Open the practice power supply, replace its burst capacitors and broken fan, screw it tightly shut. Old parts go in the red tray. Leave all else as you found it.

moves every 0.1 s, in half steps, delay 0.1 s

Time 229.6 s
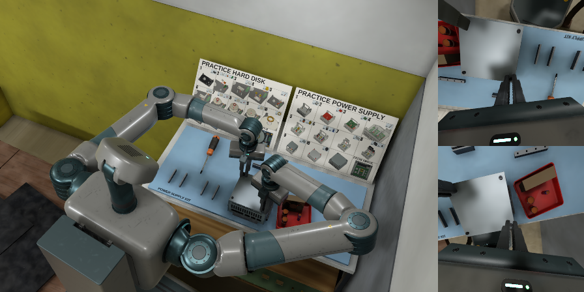C551 R557850456500600500557500418008e605763389 L539850496500600500405500531008e459783526

R496498499500658500500 L498500502500658500500
R496498499500654500500e497496506 L498500502500652500500
R496498499500632500500 L498500500500632500500
R496498499500598500500 L498500500498598500500
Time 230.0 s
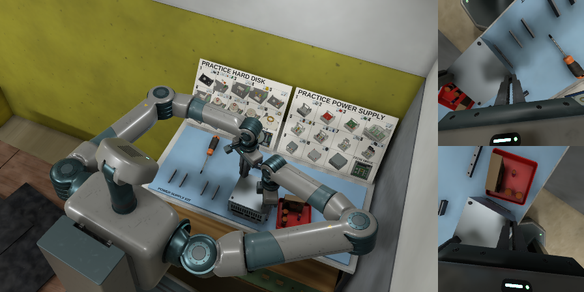C551 R557850456500600500479500402008e605762389 L539850496500600500458500591008e459783526

R496498501500540500500 L498500500500540500500
R496498501500482500510 L498500500500482500510e502498498
R496498501500422500507 L498500500500422500507
R496498499500380500500e499502504 L498500500498382500500
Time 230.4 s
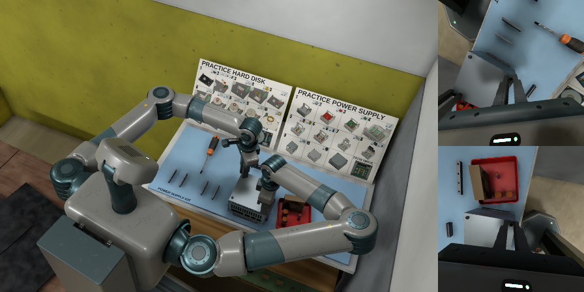C551 R557850456500600500473500404015e605763389 L539850496500600500464500593014e460783526

R498498500500356500500 L498500500500356500500
R498498500500348500500 L496500499500346500500
R496498499500344500500e499504504 L496500499500342502500e501504496
R496498499500344500500 L496500497500342502500
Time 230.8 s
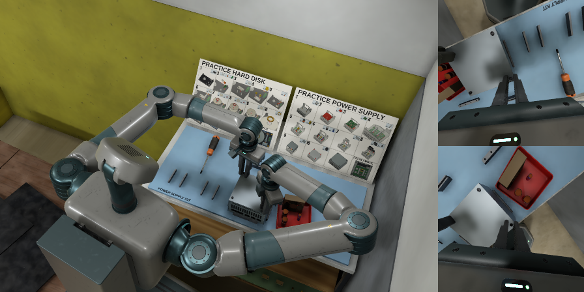C551 R557850456500600500549500413015e605763389 L540850497500600500408500540015e459783526

R496498497500342500500e500500502 L496500497500342502500
R498498498500342500500 L496500497500342500500
R498498498500342500500 L496500501500342500500
R498498500500342500500e500504502 L496500501500342500500e498502498
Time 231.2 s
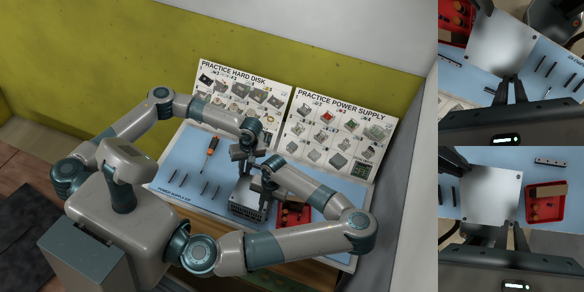C551 R557850456500600500598500480015e605763389 L540850496500600500409500458015e459783526

R498498502500342500500 L496500501500342502500
R498498500500342500500 L496500499500342502500
R498498500500344500500e499500504 L496500497500342502500
R498498500500344500500 L496500497500342502500
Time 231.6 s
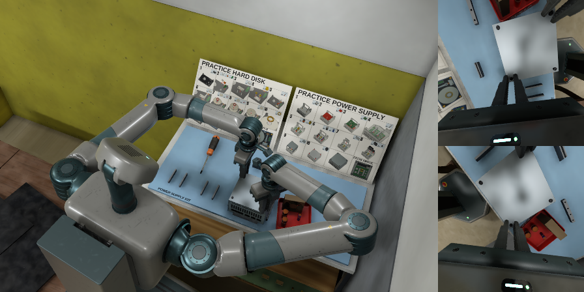C551 R557850456500600499580501560015e605764389 L540850496500600500472500404015e459783526

R496498499502344500500 L496500497500344502500e505502497
R496498499502342500500 L496500499500342500500
R496498499502342500500 L496500499500342500500
R498498500500342500500e499504504 L496500499500342500500
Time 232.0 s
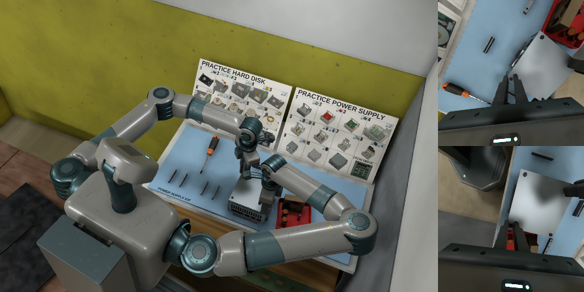C551 R557850456500600500508500600015e605764389 L540850496500600500553500415015e459784526

R498498500500350500500 L496500499500350502500e505504497
R498498500500370500500 L496498499500372502500
R496498499500408500500 L496498499500408500500
R498498500500466500500 L498500500500466500500
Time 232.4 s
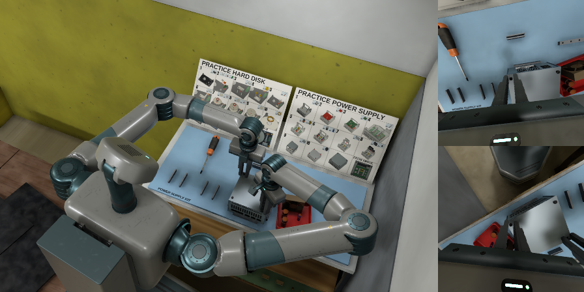C551 R557850456500600499440500580015e605764389 L539850496500600500596500472015e460784526

R498498500500526500485 L498500500500526498485
R498498500500584498500 L498500502500582500500
R498498500500622498500e500498500 L498500500500622498500
R496498499500644498500 L498500498500646500500e505498497
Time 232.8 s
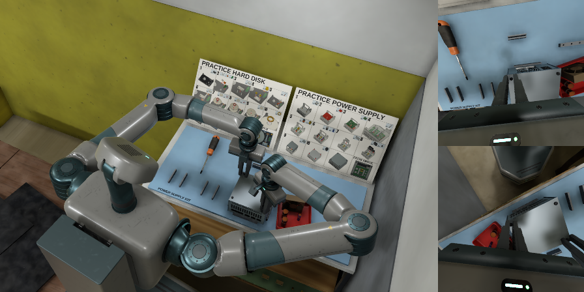C551 R557850456500600499464501593008e605765389 L539850496500600500585500448008e459784526

R496498499500654500500 L496500499500654500500
R496498499500656500500 L496500499500658500500
R496498499500658500500e500498500 L496500499500658500500e504496501
R496498499500658500500 L496500499498658500500
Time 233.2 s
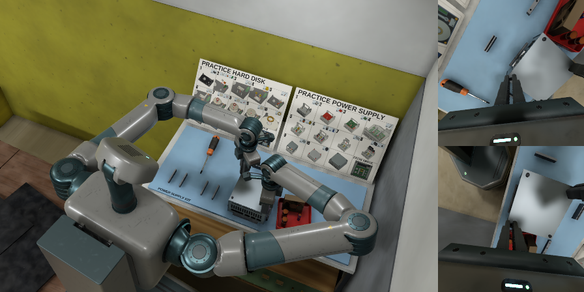C551 R557850456500600500544500590008e605764389 L539850496500600500519500402008e459784526

R496498499500658500500 L496500499498658500500
R496498499500658500500e497494504 L496500499498658500500
R496498499500656500500 L496500499500660500500
R496498499500656500500 L498500500500660500500e505496497
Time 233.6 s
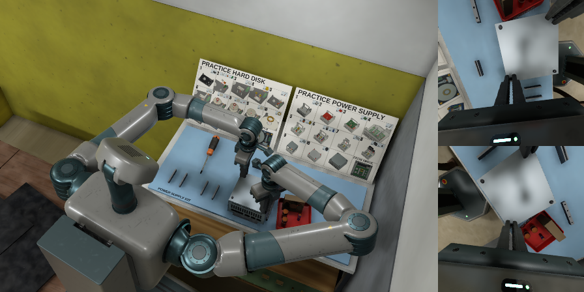C551 R557850456500600500597500526008e605763389 L539850496500600500439500421008e459784526

R496498499500658500500 L498500500500660500500
R496498499500658500500e500496502 L498500500498658500500
R496498499500658500500 L498500500498658500500
R496498499500658500500 L498500500498658500500
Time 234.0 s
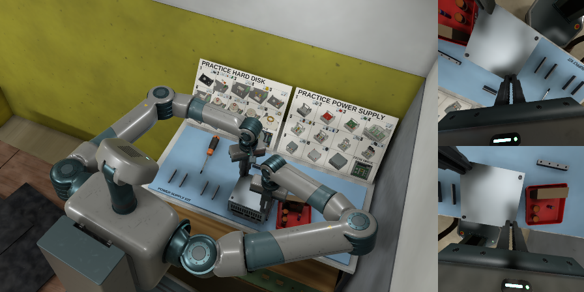C551 R557850456500600500583500445008e605763389 L539850496500600500400500494008e460783526

R498498500500658500500 L498500500498658500500
R498498500500658500500e500498502 L498500500498658500500e504500501
R498498500500658500500 L498500500498658500500
R496498499500648500500 L498500500498650500500
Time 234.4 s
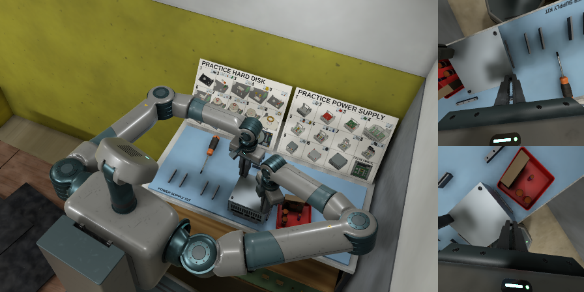C551 R557850456500600500514500401008e605763389 L539850496500600500429500571008e459783526

R496498499500626500500 L498500500500628500500
R496498499500596500500e500498502 L498500500500596500500
R496498499500560500500 L498500500498558500500
hold
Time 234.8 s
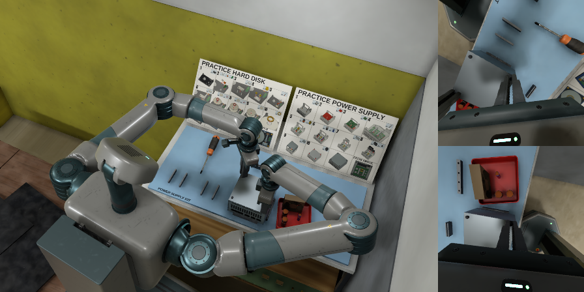C551 R557850456500600500457500410008e605762389 L539850496500600500481500598008e459783526

hold
L498500500500504500500
hold
hold
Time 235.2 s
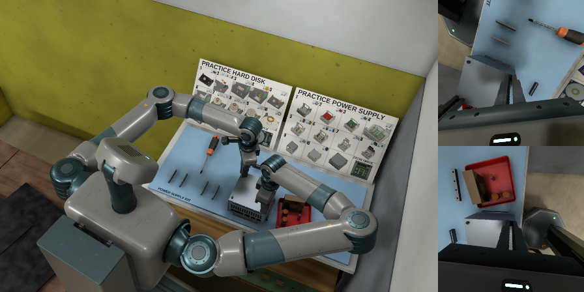C551 R557850456500600500452500412008e605762389 L539850496500600500486500599008e459783526

L498498500
hold
hold
hold
L498498500500500500500
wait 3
R498498500500476500510 L498498500500476500510
R498498500500448500507 L498500500500448500507
R498498500500410500500 L498500500500408500500
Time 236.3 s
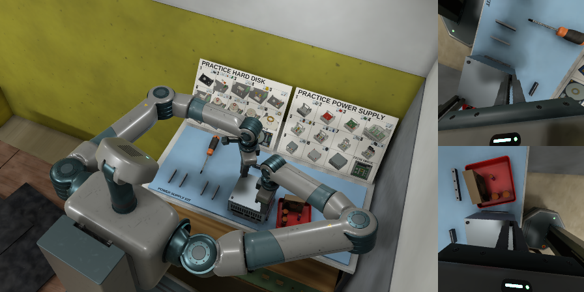C551 R557850456500600500457500410018e605762389 L539850496500600500481500598018e460783526

R498498500500380500500e499506504 L498500498500378500500
R498498500500358500500 L496500497500358500500
R498498500500348500500e500500502 L496500499500348500500e502502498
R498498500500344500500 L496500499500344500500
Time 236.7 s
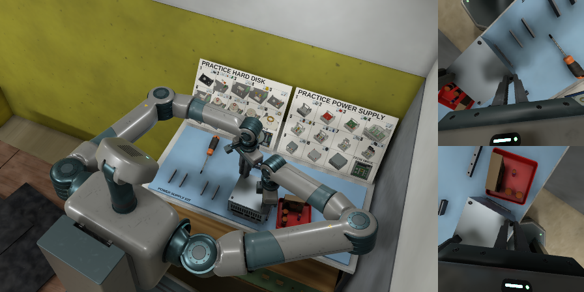C551 R557850456500600500518500402015e605763389 L540850496500600500427500568015e459784526

R496498499500342500500 L496500499500344502500
R496498499500342500500e499502504 L496500499500342502500
R496498499500342500500 L496500497500342502500
R498498498500342500500 L496500499500342500500e500502500
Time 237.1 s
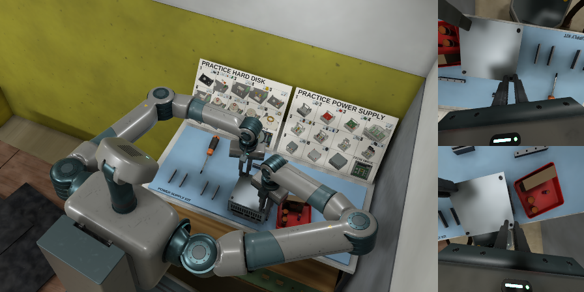C551 R557850456500600500586500448015e605763389 L539850496500600499400500490015e460784526

R498498500500342500500 L496500499500342500500
R498498500500344500500 L496500501500342500500
R498498500500344500500e500502502 L496500499500342502500
R498498500500344500500 L496500499500342502500
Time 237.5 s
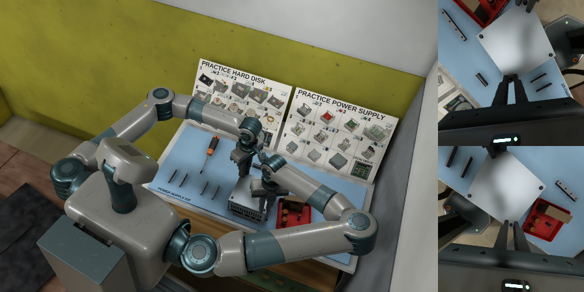C551 R557850456500600500595501530015e605764389 L539850496501600500442500419015e459785526

R498498500500342500500 L498500500500342502500e505502497
R496498499500342500500 L498500500500344502500
R496498499502342500500e500502500 L496500499500344502500
R496498499502342500500 L496500497500342500500
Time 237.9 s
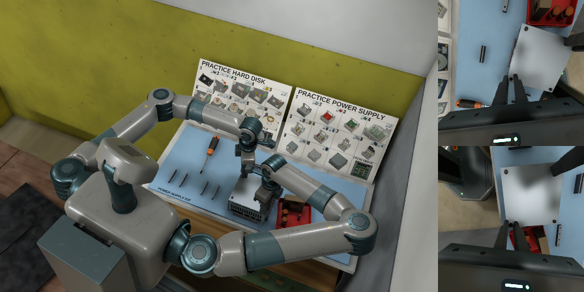C551 R557850456500600499541501591015e605764389 L540850496500600500522500402015e460785526

R498498500502342500500 L496500499500342500500
R498498500500348500500e499502504 L496500499500348500500
R498498500500368500500 L496498499500368502500
R498498500500402500500 L496498497500402502500
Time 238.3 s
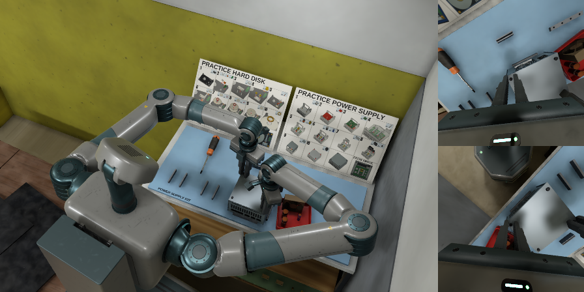C551 R557850456500600500460500592015e605764389 L539850497500600500587500451015e459786526

R496498499500460500500 L496498497500460500500
R496498499500520500485 L498500500500520500485
R498498500500580500500e500498502 L498500500498578500500e500496502
R498498500500620500500 L498500500498618500500
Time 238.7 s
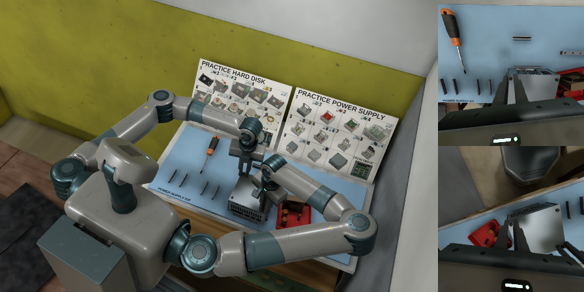C551 R557850456500600499442500581008e605765389 L539850496500600500595500470008e460787526

R498498500500644498500 L498500500498644500500
R498498500500652498500e500496502 L498500500500654500500
R498498500500656498500 L498500500500656498500
R496498499500656500500 L498500500500658498500e500494500
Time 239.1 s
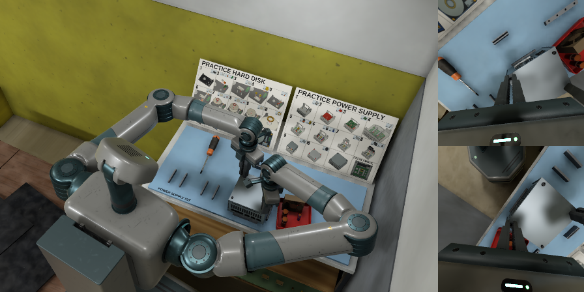C551 R557850456500600500512500599008e605764389 L539850496500600500550500413008e460786526

R496498499500658500500 L498500500498658498500
R498498500500658500500e500498502 L498500500500658500500
R498498500500658500500 L498500500500658500500
R498498500500658500500e497494504 L498500500500658500500
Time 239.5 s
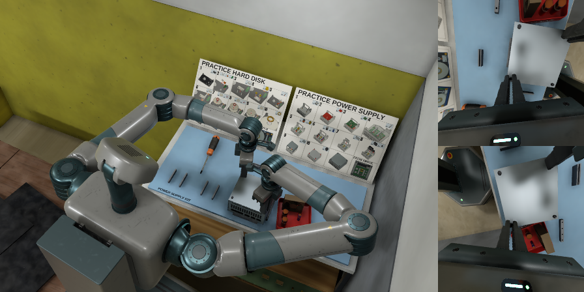C551 R557850456500600500582500557008e605764389 L539850496500600500468500405008e460785526

R498498500500658500500 L498500500500658500500
R498498500500658500500 L498500500498658500500e502496498
R498498500500658500500 L498500500498658500500
R498498500500658500500 L498500500498658500500
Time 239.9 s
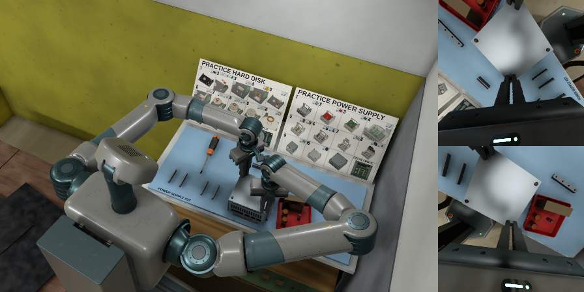C551 R557850456500600500597500476008e605763389 L539850496500600500408500461008e460784526

R498498500500658500500e497498506 L498500500498658500500
R498498500500658500500 L498500500498658500500e502498498
R498498500500658500500 L498500500498658498500
R498498500500658500500 L498500500498658500500
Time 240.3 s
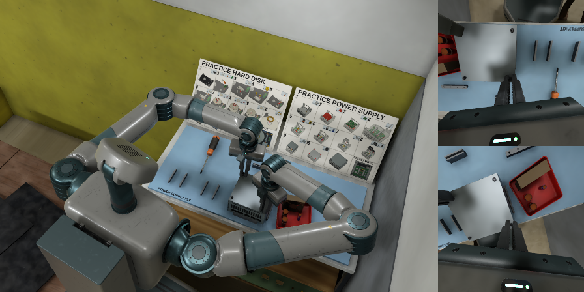C551 R557850456500600500546500411008e605763389 L539850496500600500410500543008e460784526

R498498500500650500500e500496502 L498500500500650500500
R498498500500628500500 L498500500500630500500
R498498500500592500500 L498500500500592498500
R498498500500534500500 L498500500500534500500
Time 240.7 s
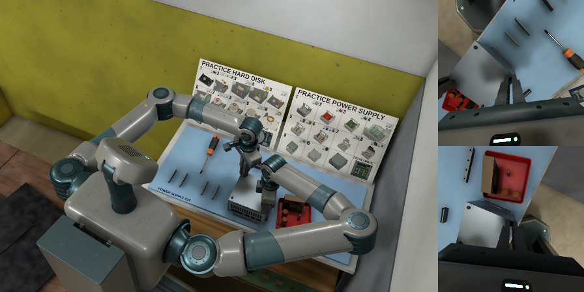C551 R557850456500600500471500404008e605762389 L539850496500600500466500594008e460784526

R498498500500474500510 L498500500500474500510e502500498
R498498500500418500507 L498500500500418500507
R498498500500378500500 L498500500500378500500
R496500499500356500500e500504502 L496500499500356500500e500502500
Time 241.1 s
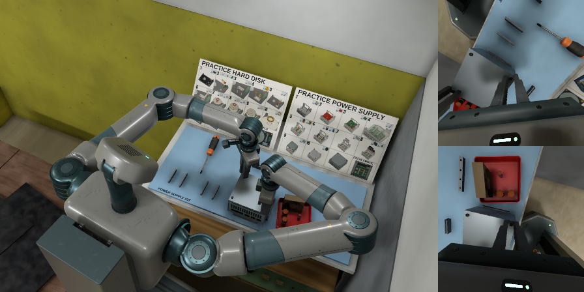C551 R557850456500600500483500401014e605763389 L539850496500600500455500589014e460784526

R496498499500348500500 L496500499500346500500
R496498499500344500500 L496500499500342500500
R498498500500342500500e500504502 L496500499500342502500
R498498500500342500500 L496500497500342502500
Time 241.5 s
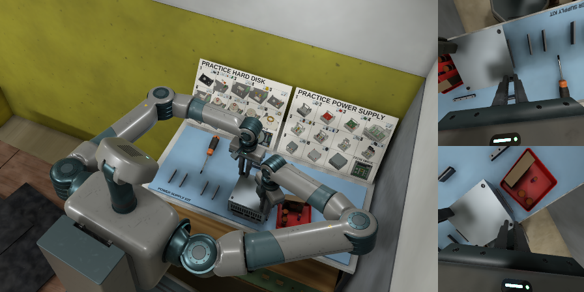C551 R557850456500600500560500420015e605763389 L540850497500600500404500528014e459784526

R498498498500342500500 L496500497500342502500e505504497
R498498498500342500500 L496500497500342500500
R498498500500342500500e499502504 L496500499500342500500
R496498499500344500500 L496500501500342500500
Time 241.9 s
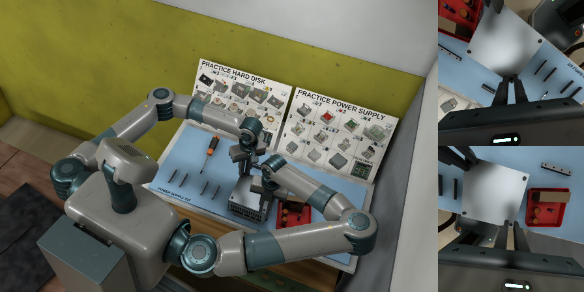C551 R557850456499600500600500492015e605764389 L540850496500600500415500447015e459784526

R496498501500344500500 L496500501500342502500e505506497
R496498499500342500500 L496500501500342502500
R498498500502342500500e500504500 L496500499500342502500
R498498500502342500500 L496500499500342502500
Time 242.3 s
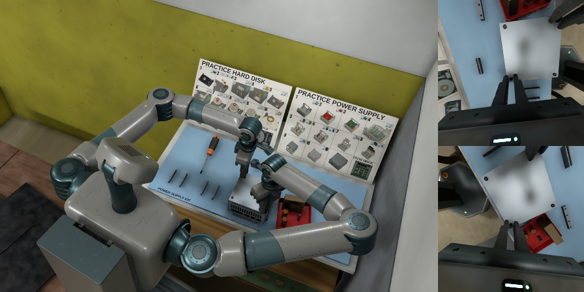C551 R557850456500600499572501569015e605764389 L540850496500600500484500401015e459785526

R498498500502342500500e500498498 L496500497500342502500e504504499
R496498499500342500500 L496500499500342500500
R496498499500342500500 L496500499500342500500
R496498499500352500500 L496498499500352500500
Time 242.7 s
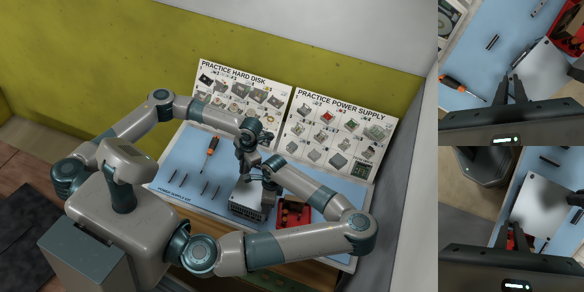C551 R557850456500600500495500600015e605764389 L540850496500600500564500423014e459786526

R498498500500374500500e502504498 L496498499500374502500
R498498500500406500500 L496498497500406500500
R498498498500442500500 L498498500500442500500
L498500500
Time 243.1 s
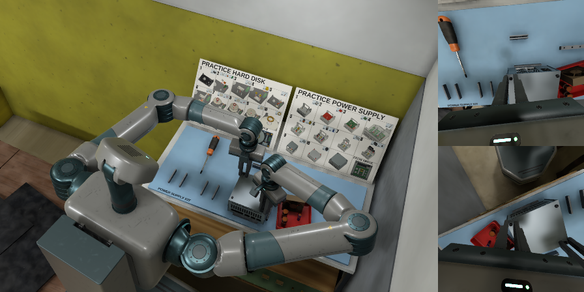C551 R557850456500600499435500576015e605765389 L539850496500600500598500478015e460787526

hold
hold
hold
hold
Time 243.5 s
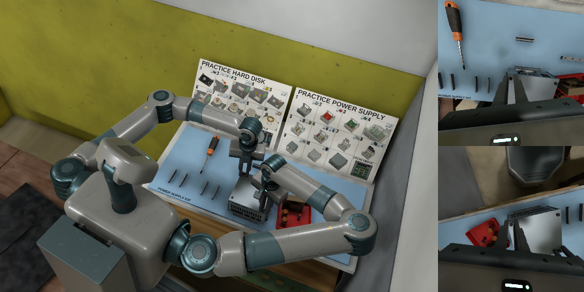C551 R557850456500600499429500571015e605765389 L539850496500600500599500486015e460787526

R498498500500524500485 L498498500500524500485e502496498
R498498500500550500500 L498498500500550500500
R498498500500590498500 L498500500500590500500
R498498500500620498500e500496502 L498500500500622500500e502494498
R498498500500642498500 L498500500500644500500
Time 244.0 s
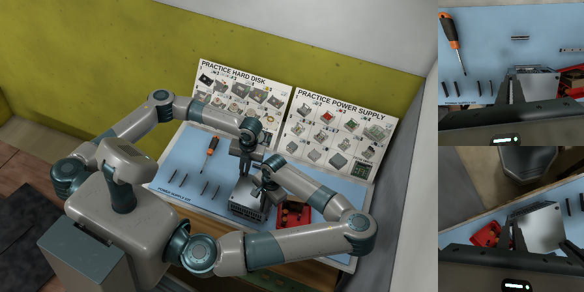C551 R557850456500600500452500588008e605765389 L539850496500600500591500458008e460786526

R498498500500652500500 L498500500500652500500
R498498500500656500500e500496500 L498500500500656500500
R498498500500658500500 L498500500498656500500
R498498500500658500500 L498500500498658500500e502494498
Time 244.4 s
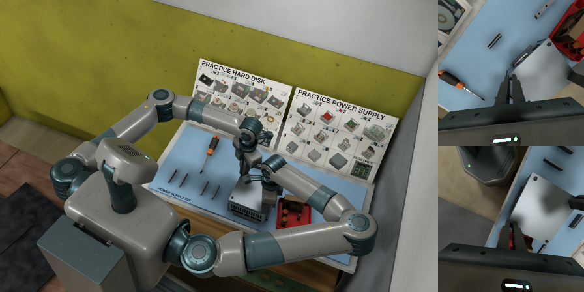C551 R557850456500600500530500595008e605764389 L539850496500600500533500405008e460785526

R498498500500658500500 L498500500498658500500
R498498500500658500500e497496506 L498500500500658498500
R498498500500658500500 L498500500500658498500
R498498500500658500500 L498500500500658498500
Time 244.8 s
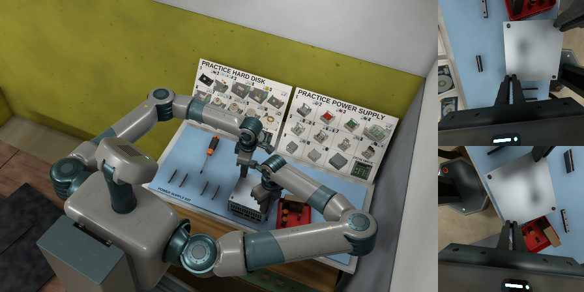C551 R557850456500600500592500540008e605764389 L539850496500600500451500413008e460785526

R498498500500658500500e500496502 L498500500500658498500e504496501
R498498500500658500500 L498500500500658500500
R496498499500658500500 L498500500498658500500
R496498499500658500500e500496502 L498500500498658500500
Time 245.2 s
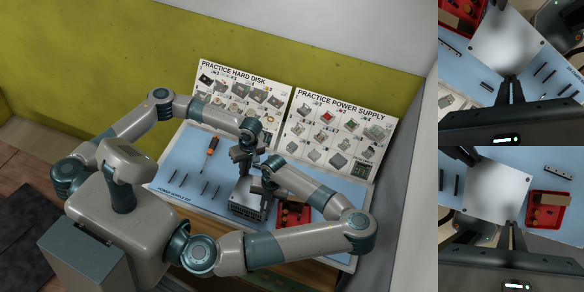C551 R557850456500600500591500458008e605763389 L539850496500600500402500479008e460784526

R496498499500658500500 L498500500498658500500
R496498499500658500500 L498500500498658500500e502496498
R496498499500656500500 L498500500498658500500
R496498499500652500500e500498502 L498500500498652498500
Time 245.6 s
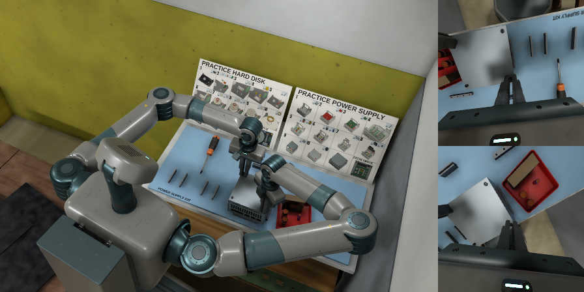C551 R557850456500600500528500404008e605763389 L539850496500600500420500560008e460783526

R496498499500632500500 L496500499500632498500
R496498499500598500500 L496500499500598498500
R496498499500540500500 L496500499500540500500
R496498499500480500510 L496500499500480500510
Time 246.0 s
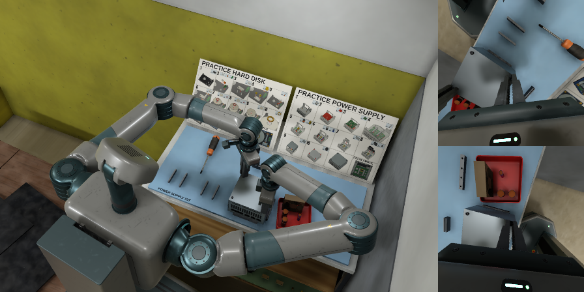C551 R557850456500600500462500407008e605763389 L539850496500600500475500597008e459783526

R496498499500422500507e500500502 L496500499500422500507
R498498500500382500500 L498500500500380500500
R498498500500358500500 L498500498500356500500e505504497
R498498500500346500500 L496500497500346502500
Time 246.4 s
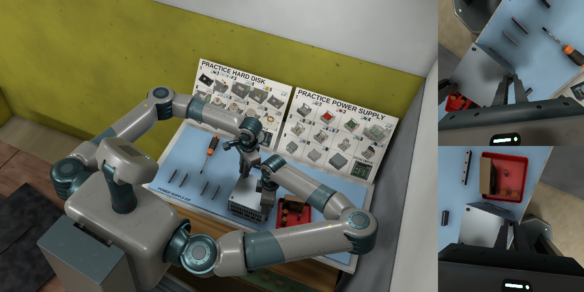C551 R557850456500600500500500400015e605763389 L539850497500600500440500580014e459784526

R498498500500344500500 L496500497500344502500
R498498500500342500500e500504502 L496500499500344502500e502502498
R498500500500342500500 L496500499500342500500
R498498500500342500500 L496500501500342500500
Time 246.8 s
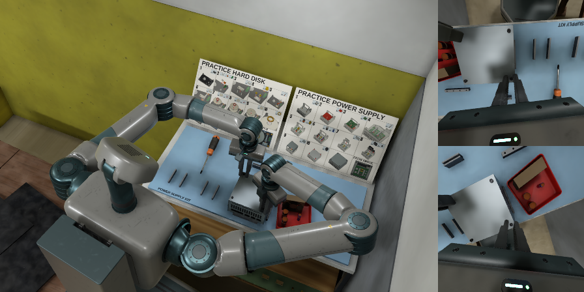C551 R557850456500600500574500433015e605763389 L539850496500600499400500510015e460784526

R498498500500342500500e500502502 L496500501500342500500
R498498500500344500500 L496500501500342502500
R496498499500344500500 L496500499500342502500e505504497
R496498499500342500500 L498500500500342502500
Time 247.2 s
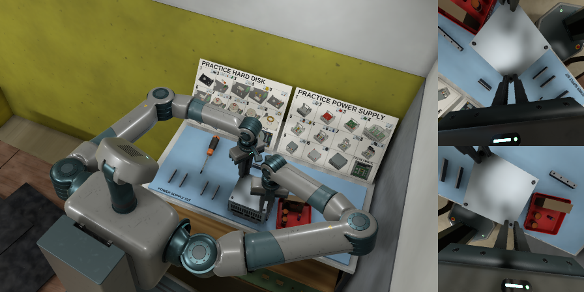C551 R557850456499600500599501511015e605764389 L539850496501600499427500432015e459785526

R496498499500342500500e499502504 L498500500500342502500
R498498500500342500500 L498500500500342502500e505502497
R498498500502342500500 L496500499500342502500
R496498499502342500500 L494500499500342502500
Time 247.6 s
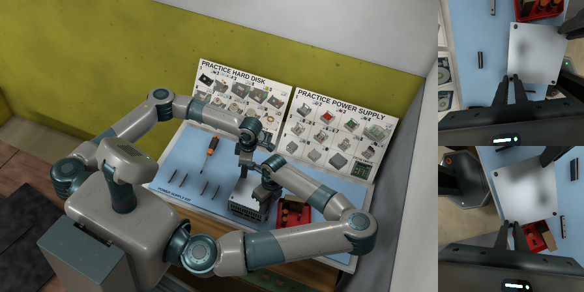C551 R557850456500600499558501582015e605764389 L540850496500600500503500400015e460785526

R496498499502342500500e500504500 L494500497500342502500
R496498499500342500500 L496500497500342500500
R498498500500350500500 L496498497500350500500
R498498500500372500500 L496498499500372500500
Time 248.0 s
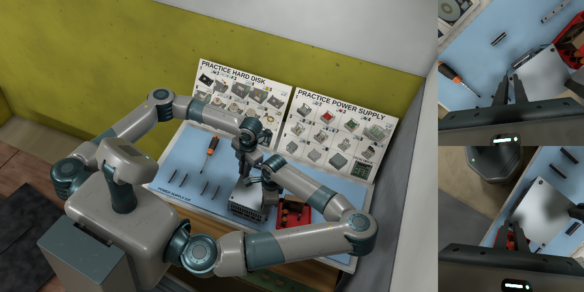C551 R557850456500600500476500597015e605765389 L539850496500600500577500436014e459786526

R498498500500408500500e500500500 L496498499500408500500e501502496
R498498498500466500500 L498498500500466500500
R498498498500526500485 L498498498500526500485
R498498500500584498500 L498500500498584500500
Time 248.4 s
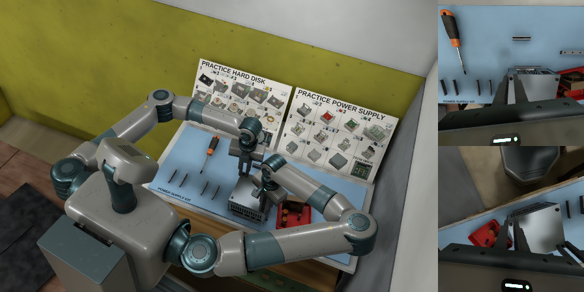C551 R557850456500600499436500577010e605765389 L539850496500600500597500476015e459786526

R498498500500622498500e499500504 L496500499498622500500
R498498500500644498500 L496500499500644500500
R498498500500654500500e500494500 L496500499500652500500e504494501
R498498500500656500500 L496500499500656500500
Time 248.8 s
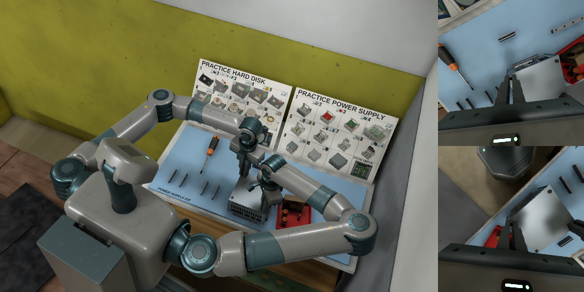C551 R557850456500600500493500600008e605765389 L539850496500600500565500424008e460786526

R498498500500658500500 L496500499500658500500
R498498500500658500500e497498506 L496500499500658500500
R498498500500658500500 L496500499500658500500
R498498500500658500500 L496500499500658500500e502494498
